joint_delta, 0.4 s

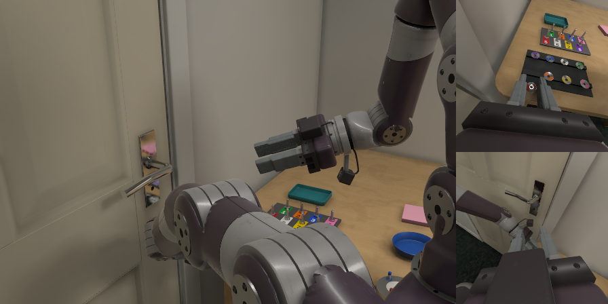R joints 52 9 19 136 -80 -68 -4, 403 -295 242, 88 36 -32, 46 -82 33, 34. L joints -35 78 8 45 81 45 63, 500 -311 18, -3 -84 -54, -100 3 1, 25. Torso joints 659. Camera 91 386 560, 46 -81 -38, -87 -49 -2

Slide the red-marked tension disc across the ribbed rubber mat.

R500500500500499500500500 L500507497494501504503494
